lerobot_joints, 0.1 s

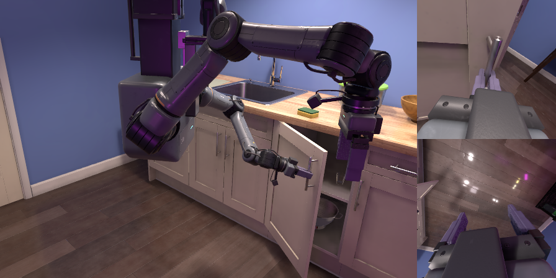R joints 144 -4 136 71 77 62 -142, 540 -374 1122, 0 0 -100, 0 -100 0, 94. L joints 50 59 -100 108 49 -54 63, 569 321 744, 92 19 -35, 20 -98 0, 12. Torso joints 427. Base. Camera 354 -1073 1433, -16 92 -37, 98 18 2
{"right_j1.pos": 143.6, "right_j2.pos": -3.8, "right_j3.pos": 135.5, "right_j4.pos": 71.1, "right_j5.pos": 77.0, "right_j6.pos": 62.2, "right_j7.pos": -141.5, "right_grip.pos": 100, "left_j1.pos": 50.0, "left_j2.pos": 58.8, "left_j3.pos": -100.5, "left_j4.pos": 108.4, "left_j5.pos": 48.7, "left_j6.pos": -53.6, "left_j7.pos": 63.0, "left_grip.pos": 12, "t1.pos": 426.8, "forward.pos": 0.0, "left.pos": 0.0, "turn_left.pos": 0.0}

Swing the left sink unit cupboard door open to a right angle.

{"right_j1.pos": 143.5, "right_j2.pos": -3.9, "right_j3.pos": 135.5, "right_j4.pos": 71.1, "right_j5.pos": 77.0, "right_j6.pos": 62.1, "right_j7.pos": -141.6, "right_grip.pos": 100, "left_j1.pos": 46.8, "left_j2.pos": 62.2, "left_j3.pos": -103.4, "left_j4.pos": 115.9, "left_j5.pos": 55.8, "left_j6.pos": -48.7, "left_j7.pos": 55.4, "left_grip.pos": 0, "t1.pos": 427.0, "forward.pos": 0.0, "left.pos": 0.1, "turn_left.pos": 0.0}
